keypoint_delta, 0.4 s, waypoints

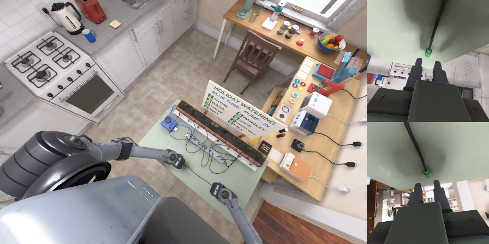R 317 968 -237, 57 72 -39, 57 0 82, 25. L -158 970 69, -62 72 32, -47 0 -88, 25. Base. Camera 1891, 0 95 31, 100 0 0

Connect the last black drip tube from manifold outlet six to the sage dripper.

R496526502504499503501500504 L505524502499501497498501498
